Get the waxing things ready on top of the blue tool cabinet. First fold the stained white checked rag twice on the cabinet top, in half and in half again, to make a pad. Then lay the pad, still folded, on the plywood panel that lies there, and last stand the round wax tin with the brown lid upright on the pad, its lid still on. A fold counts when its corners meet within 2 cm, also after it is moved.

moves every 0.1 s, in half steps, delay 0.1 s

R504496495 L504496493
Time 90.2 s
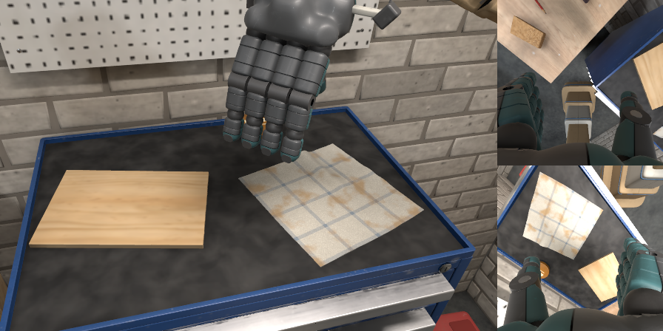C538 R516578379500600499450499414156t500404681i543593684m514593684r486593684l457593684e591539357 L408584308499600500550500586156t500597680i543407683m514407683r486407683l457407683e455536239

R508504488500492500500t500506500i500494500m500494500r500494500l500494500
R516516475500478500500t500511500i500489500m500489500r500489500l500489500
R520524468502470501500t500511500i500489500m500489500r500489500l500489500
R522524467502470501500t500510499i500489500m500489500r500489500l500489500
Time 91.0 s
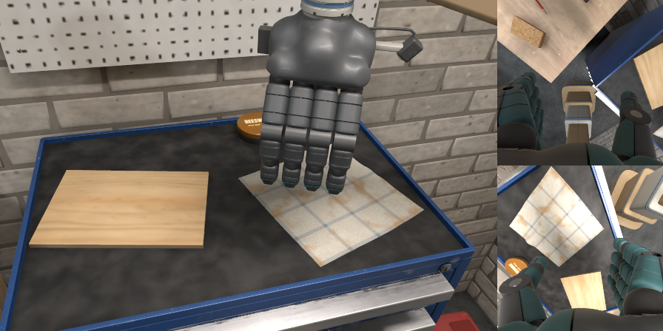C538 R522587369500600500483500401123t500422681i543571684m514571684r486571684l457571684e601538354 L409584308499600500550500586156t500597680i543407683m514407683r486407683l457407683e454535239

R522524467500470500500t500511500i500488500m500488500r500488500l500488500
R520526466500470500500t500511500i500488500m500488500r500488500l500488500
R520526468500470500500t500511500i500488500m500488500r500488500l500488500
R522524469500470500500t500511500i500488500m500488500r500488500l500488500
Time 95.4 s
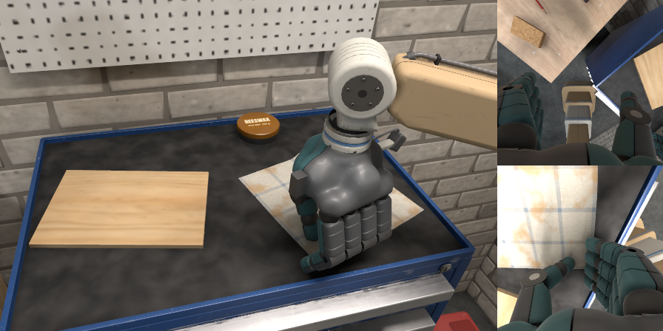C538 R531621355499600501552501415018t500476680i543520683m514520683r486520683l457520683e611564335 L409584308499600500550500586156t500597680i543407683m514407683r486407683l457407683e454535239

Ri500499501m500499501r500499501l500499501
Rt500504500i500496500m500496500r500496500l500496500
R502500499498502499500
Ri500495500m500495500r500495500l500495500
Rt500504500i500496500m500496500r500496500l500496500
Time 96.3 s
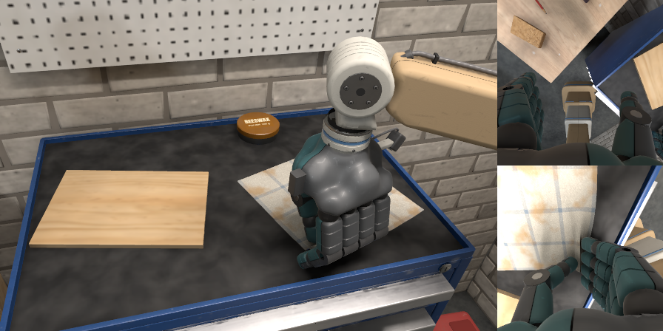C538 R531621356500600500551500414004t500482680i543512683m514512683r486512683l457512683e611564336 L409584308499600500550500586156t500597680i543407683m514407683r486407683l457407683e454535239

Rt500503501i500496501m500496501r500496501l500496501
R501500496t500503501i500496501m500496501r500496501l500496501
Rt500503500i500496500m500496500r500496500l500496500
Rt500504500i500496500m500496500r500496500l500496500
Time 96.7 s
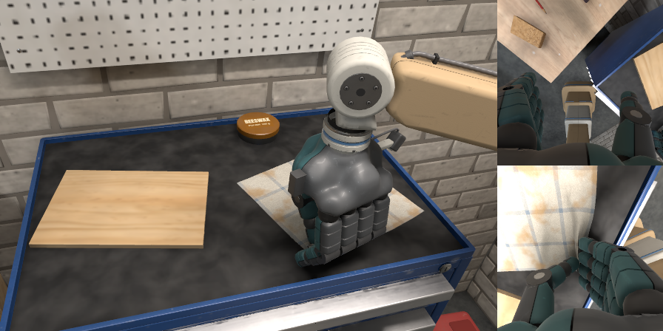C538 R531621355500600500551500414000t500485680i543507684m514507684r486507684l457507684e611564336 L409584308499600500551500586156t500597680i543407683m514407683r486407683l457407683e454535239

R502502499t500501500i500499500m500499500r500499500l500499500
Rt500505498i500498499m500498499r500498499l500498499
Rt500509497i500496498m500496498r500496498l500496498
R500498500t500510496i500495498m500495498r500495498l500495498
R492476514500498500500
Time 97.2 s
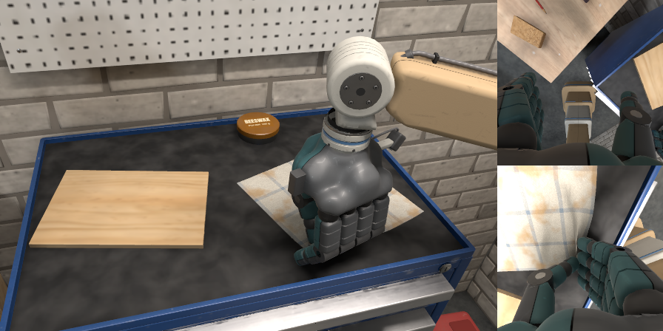C538 R531621355500600500552500414000t500485680i543506684m514506684r486506684l457506684e611564336 L409584308499600500551500586156t500597680i543407683m514407683r486407683l457407683e454535239

R481450530
R475436536500498500500 L502496494
R475434536502496501500
R477436535
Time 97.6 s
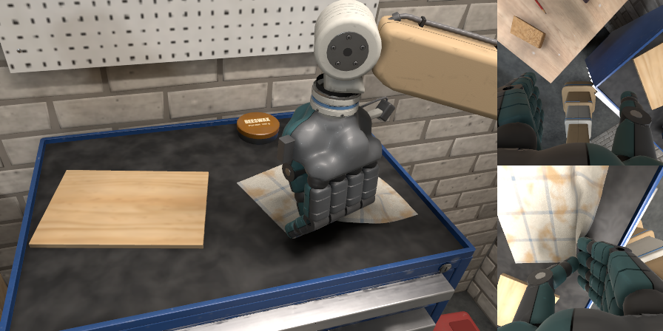C538 R526611363500600500553500415000t500485680i543505684m514505684r486505684l457505684e607558342 L408584308499600500551500586156t500597680i543407683m514407683r486407683l457407683e454535239

R477438535
R474448540499498502500
R470464545501496502500
R467496549502496501500
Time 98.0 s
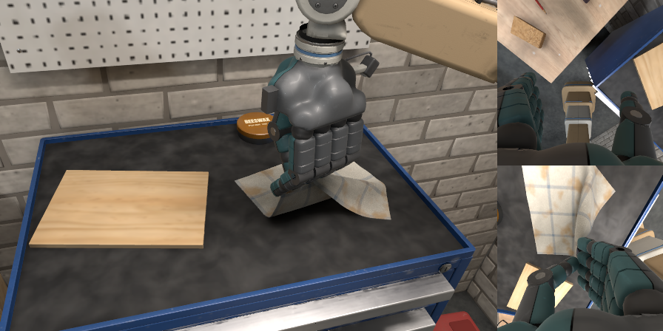C538 R520600372499600500555500416000t500485680i543505684m514505684r486505684l457505684e600551349 L408584308499600500550500586156t500597680i543407683m514407683r486407683l457407683e454535239

R466528546
R467544542502498501500
R470548539
R476550533502498501500
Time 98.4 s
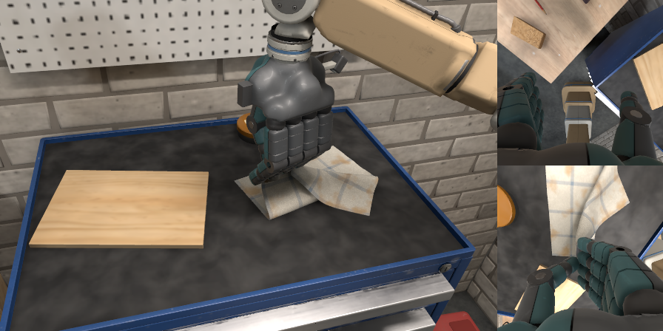C538 R512606383499600499557500418000t500485680i543505684m514505684r486505684l457505684e587558349 L408584308499600500550500586156t500597680i543407683m514407683r486407683l457407683e454535239

R483548522
R490540514
R493528508
R497514503
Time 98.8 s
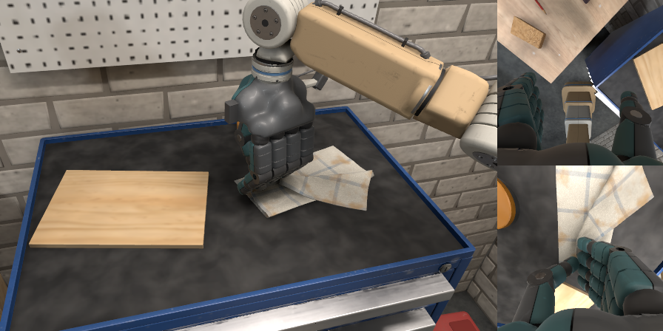C538 R508617389499600499557500418000t500485680i543505684m514505684r486505684l457505684e579565346 L408584308499600500550500586156t500597680i543407683m514407683r486407683l457407683e454535239

hold
hold
hold
hold
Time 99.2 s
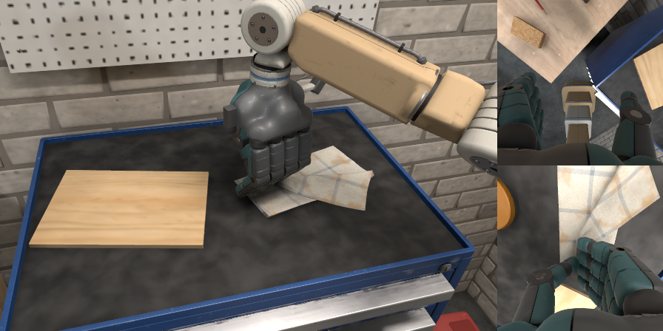C538 R508618389499600500557501418000t500485680i543505684m514505684r486505684l457505684e578566345 L408584308499600500550500586156t500597680i543407683m514407683r486407683l457407683e454535239

hold
R502494494
R502492494
hold
R503494497
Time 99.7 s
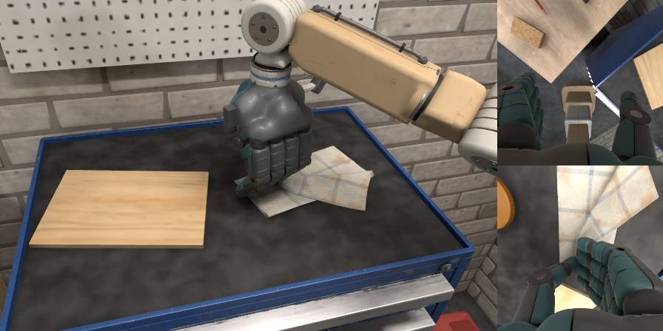C538 R508618389499600500557501418000t500485680i543505684m514505684r486505684l457505684e579566345 L408584308499600500550500586156t500597680i543407683m514407683r486407683l457407683e454535239

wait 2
Rt500507497i500498499m500498499r500498499l500498499
Rt500500498i500506499m500506499r500506499l500506499
R501496496t500493500i500513500m500513500r500513500l500513500
Rt500491500i500514500m500514500r500514500l500514500
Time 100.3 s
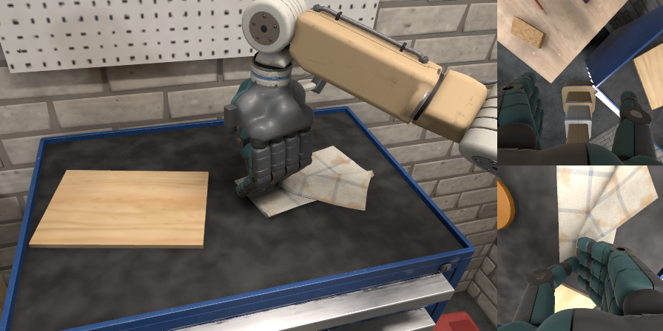C538 R508618389499600500557501418000t500486680i543507684m514507684r486507684l457507684e579566345 L408584308499600500550500586156t500597680i543407683m514407683r486407683l457407683e454535239

Rt500491501
hold
Rt500497500
hold
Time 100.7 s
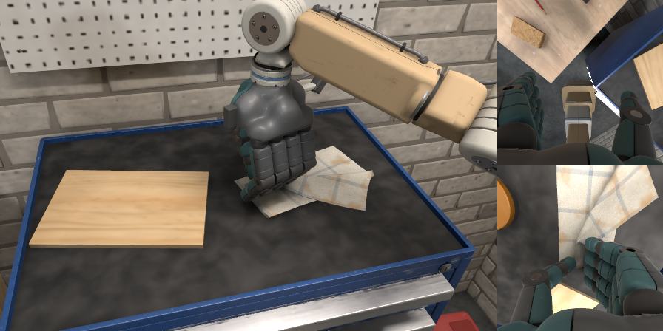C538 R508618389499600500557501418016t500478680i543520684m514520684r486520684l457520684e579566345 L408584308499600500550500586156t500597680i543407683m514407683r486407683l457407683e454535239

hold
hold
R510478495502504501500
R521456492502514501500
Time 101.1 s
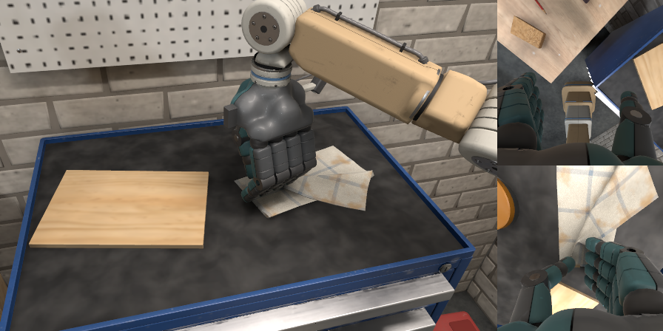C538 R508617389499600500557501418018t500477680i543521684m514521684r486521684l457521684e579566345 L408584308499600500550500586156t500597680i543407683m514407683r486407683l457407683e454535239

R544456486500530500500
R569476478500544500500
R582488476500554500500
R584490477500556500500
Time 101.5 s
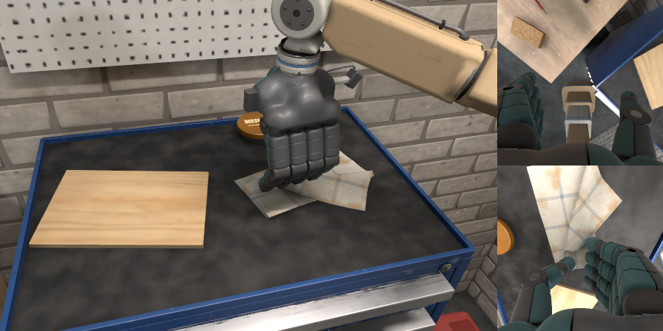C538 R519611385499600502533502406018t500477680i543521684m514521684r486521684l457521684e591559348 L408584308499600500550500586156t500597680i543407683m514407683r486407683l457407683e454535239

R582490476500556500500 L504498493
R582490476500556500500
R582490476500556500500
R580490475500554500500
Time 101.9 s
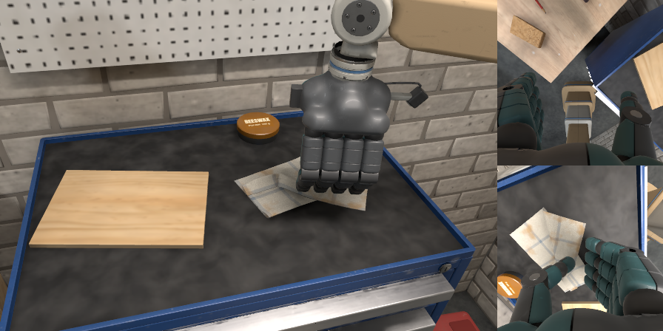C538 R537610381500600502491502400018t500477680i543521684m514521684r486521684l457521684e612541348 L409584308499600500551500586156t500597680i543407683m514407683r486407683l457407683e454535239

R558490481498538499500
R526492491
R507494498
R502494499500500500500
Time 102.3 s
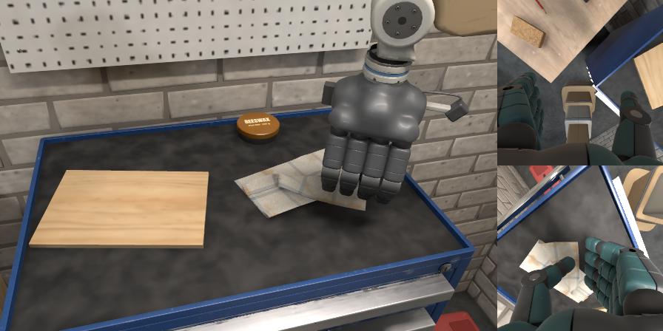C538 R547609378501600502469502405018t500477680i543521684m514521684r486521684l457521684e621520348 L409584308499600500550500586156t500597680i543407683m514407683r486407683l457407683e454535239

hold
hold
R508504502
R511518514499498502500
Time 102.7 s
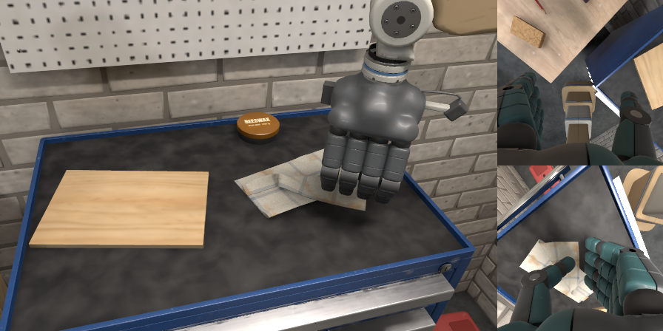C538 R547609378501600502469502405018t500477680i543521684m514521684r486521684l457521684e621520348 L408584308499600500551500586156t500597680i543407683m514407683r486407683l457407683e454535239

R511526520
R511528520500498500500
R511528518
R511526518502498501500
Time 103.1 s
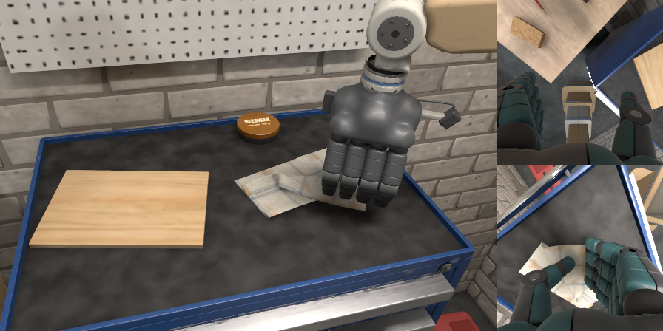C538 R548616383500600501470501405018t500477680i543521684m514521684r486521684l457521684e621529346 L409584308499600500551500586156t500597680i543407683m514407683r486407683l457407683e454535239

R509516511
R504506501
R503500497
R503500497
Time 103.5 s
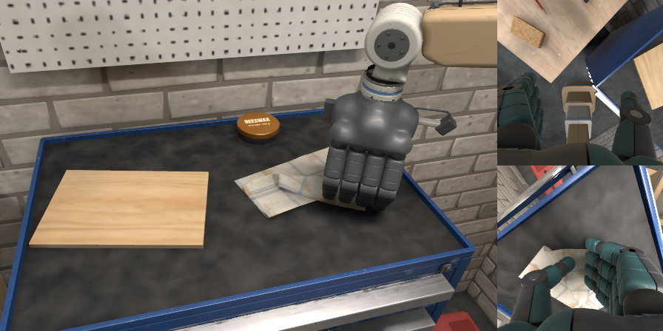C538 R549620385500600501471501404018t500477680i543521684m514521684r486521684l457521684e621535345 L408584308499600500550500586156t500597680i543407683m514407683r486407683l457407683e454535239

hold
hold
hold
R501496496
R501498496
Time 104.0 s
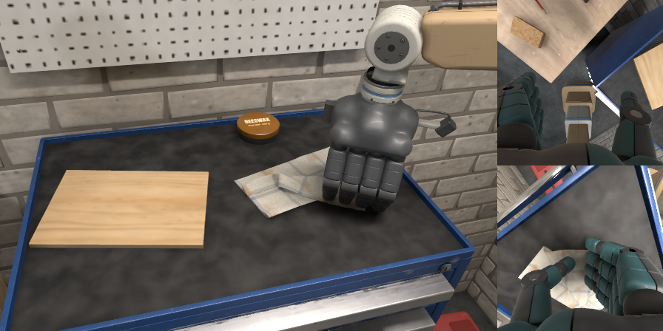C538 R549621385500600501471501404018t500477680i543521684m514521684r486521684l457521684e621536345 L408584308499600500550500586156t500597680i543407683m514407683r486407683l457407683e454535239

R501500496
R503500497
hold
R502498499
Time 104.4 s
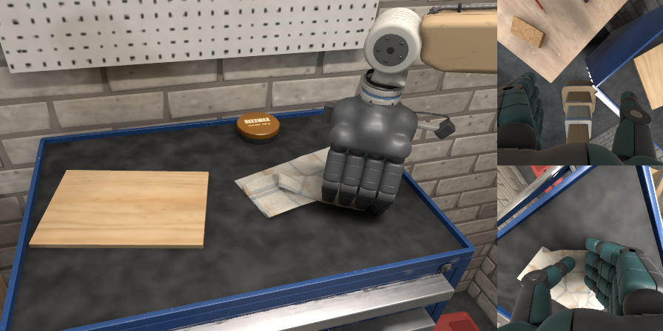C538 R549621385500600501471501404018t500477680i543520683m514520683r486520683l457520683e621537344 L408584308499600500550500586156t500597680i543407683m514407683r486407683l457407683e454535239

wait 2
Rt500501500i500499500m500499500r500499500l500499500 L504496495
R503498497500500500500t500504500i500495500m500495500r500495500l500495500
R503498497498500501500
R502500499t500504500i500495500m500495500r500495500l500495500
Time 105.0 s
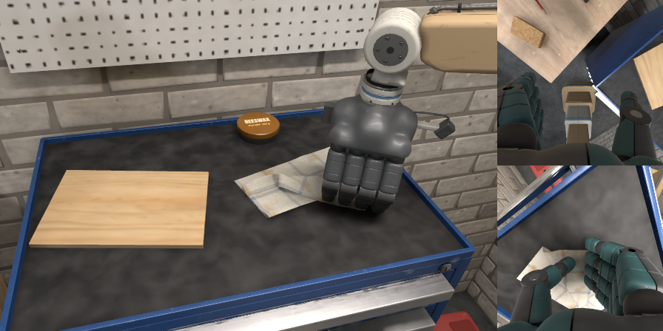C538 R549621385500600501471501404016t500477680i543519683m514519683r486519683l457519683e620537344 L408584308499600500551500586156t500597680i543407683m514407683r486407683l457407683e454535239

Rt500504500i500495500m500495500r500495500l500495500
Rt500504500i500495500m500495500r500495500l500495500
Rt500504500i500495500m500495500r500495500l500495500
R503498497t500504500i500495500m500495500r500495500l500495500
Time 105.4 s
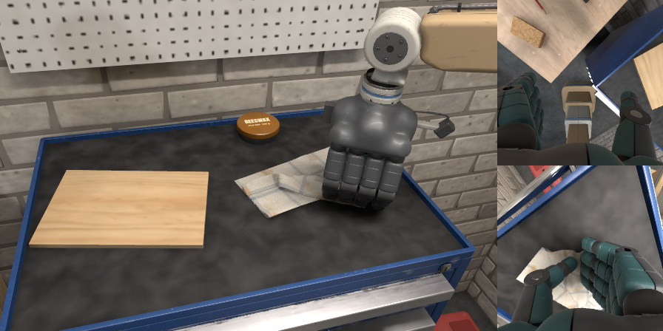C538 R549621385499600500471500404005t500482680i543513683m514513683r486513683l457513683e620537344 L409584308499600500551500586156t500597680i543407683m514407683r486407683l457407683e454535239

Ri500495500m500495500r500495500l500495500
R503500497t500504500i500495500m500495500r500495500l500495500
Ri500495500m500495500r500495500l500495500
Rt500501500
